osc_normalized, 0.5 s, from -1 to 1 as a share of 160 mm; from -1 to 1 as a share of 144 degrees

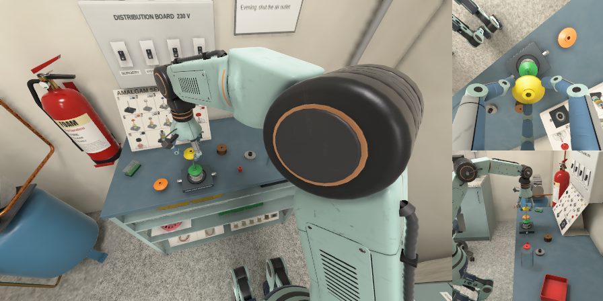R 451 242 178, 0 1 -100, 90 44 0, 49, tips 0 -31 146, 29 17 146, -28 16 147. Base. Head -11 46. Camera 60 194 573, 68 -14 -72, -20 -98 0

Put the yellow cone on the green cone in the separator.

[0.001, 0.000, -0.052, 0.000, 0.000, 0.000, 0.52, 0.000, 0.000, 0.000, 0.000, 0.000, 0.000, 0.000, 0.000, 0.000, 0.000, 0.000, 0.000, 0.000, 0.000]
